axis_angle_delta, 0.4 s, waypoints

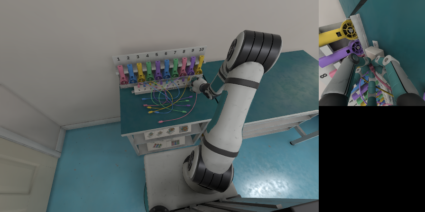R 649 -183 49, 84 10 -53, -27 93 -26, 13, tips 0 -16 145, 11 -3 143, 8 10 143, -8 11 143, -12 -4 143. Base. Head -10 56. Camera 12 173 756, 55 -10 -83, -17 -99 0

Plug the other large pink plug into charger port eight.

position: -1.2 -0.1 0.4; rotation: -0.58 0.77 -0.26 21.0; gripper: 0.0; thumb: 0.0 0.6 -0.3; index: -0.4 0.1 -0.2; middle: -0.2 -0.4 -0.3; ring: 0.3 -0.5 -0.3; little: 0.4 0.2 -0.2
base: 0.0 -0.1 0.0
